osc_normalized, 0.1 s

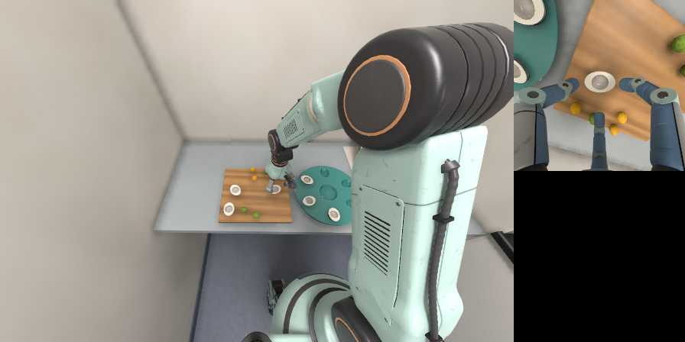R 416 131 32, 1 -1 -100, 5 100 -1, 63, tips 0 -40 147, 34 20 147, -34 20 147. Base. Head 0 54. Camera 42 211 642, 58 0 -81, 0 -100 0

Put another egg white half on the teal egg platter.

[0.000, 0.000, 0.000, 0.000, 0.000, 0.000, 0.10, 0.000, 0.000, 0.000, 0.000, 0.000, 0.000, 0.000, 0.000, 0.000, 0.000, 0.000, 0.000, 0.000, 0.000]
